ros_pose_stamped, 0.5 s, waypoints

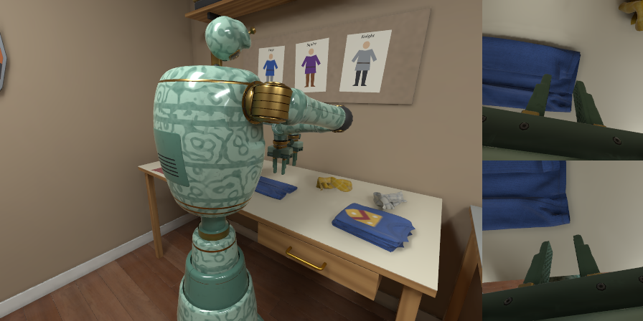R 384 -21 948, -1 -1 -100, 23 -97 0, 31. L 535 19 949, -1 -1 -100, -4 -100 1, 33. Base. Camera -465 -666 1320, 65 70 -29, 73 -68 -1
right_pose: {position: {x: 0.3836, y: -0.0207, z: 0.9481}, orientation: {x: 0.993, y: 0.115, z: -0.004, w: 0.002}}
right_gripper: {position: 0.0313}
left_pose: {position: {x: 0.5350, y: 0.0188, z: 0.9494}, orientation: {x: 1.000, y: -0.018, z: -0.003, w: 0.003}}
left_gripper: {position: 0.0326}
base: {forward: 0.0000, left: 0.0000, turn_left: 0.000}

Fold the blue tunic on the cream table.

right_pose: {position: {x: 0.3799, y: -0.0061, z: 0.9508}, orientation: {x: 0.996, y: 0.085, z: -0.004, w: 0.002}}
left_pose: {position: {x: 0.5394, y: 0.0104, z: 0.9512}, orientation: {x: 1.000, y: 0.021, z: -0.001, w: 0.006}}
base: {forward: -0.0001, left: 0.0000, turn_left: 0.000}
